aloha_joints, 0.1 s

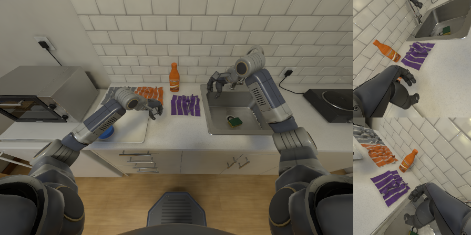R joints 38 67 -54 86 52 -85 11, 593 -193 1133, 0 -1 -100, 95 33 0, 40, tips 15 19 124, 24 73 126, 6 75 125, -10 40 66, -22 39 60. L joints 44 59 -77 98 51 -70 14, 527 112 1028, -1 1 -100, -85 53 1, 28, tips 15 -26 124, 23 -69 125, 6 -69 125, -10 -40 66, -21 -39 59. Torso joints 685. Base. Head 0 52. Camera 110 0 1540, 62 0 -78, 0 -100 0
[0.770, 1.032, -1.337, 1.708, 0.891, -1.220, 0.249, 0.29, 0.015, -0.026, 0.124, 0.023, -0.069, 0.125, 0.006, -0.069, 0.125, -0.010, -0.040, 0.066, -0.021, -0.039, 0.059, 0.668, 1.171, -0.939, 1.506, 0.913, -1.485, 0.191, 0.41, 0.015, 0.019, 0.124, 0.024, 0.073, 0.126, 0.006, 0.075, 0.125, -0.010, 0.040, 0.066, -0.022, 0.039, 0.060, 0.685, 0.000, 0.000, 0.000, -0.001, 0.900]

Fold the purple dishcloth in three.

[0.699, 1.041, -1.323, 1.601, 0.936, -1.155, 0.154, 0.32, 0.015, -0.024, 0.125, 0.023, -0.070, 0.126, 0.006, -0.070, 0.126, -0.010, -0.040, 0.066, -0.021, -0.039, 0.060, 0.673, 1.132, -0.972, 1.456, 0.966, -1.402, 0.054, 0.35, 0.015, 0.021, 0.124, 0.024, 0.069, 0.126, 0.006, 0.070, 0.125, -0.010, 0.041, 0.066, -0.021, 0.039, 0.059, 0.685, 0.000, 0.000, 0.000, -0.001, 0.900]
